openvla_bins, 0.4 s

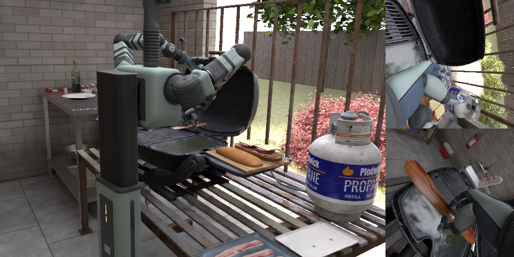R -11 -6 1790, -3 97 24, -74 -18 65, 17, tips 14 18 90, 14 59 91, 5 37 54, -8 35 49. L 70 -315 1789, 99 3 -10, -6 -60 -80, 39, tips 12 -4 104, 13 -74 105, 6 -37 62, -8 -34 55. Base. Camera 772, 2 -97 -24

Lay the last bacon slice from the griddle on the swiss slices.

165 116 107 127 181 141 8 128 128 128 128 128 128 128 128 128 128 128 128 128 128 128 128 128 128 124 128 128 128 128 128 128 128 128 128 128 128 128 128 128 128
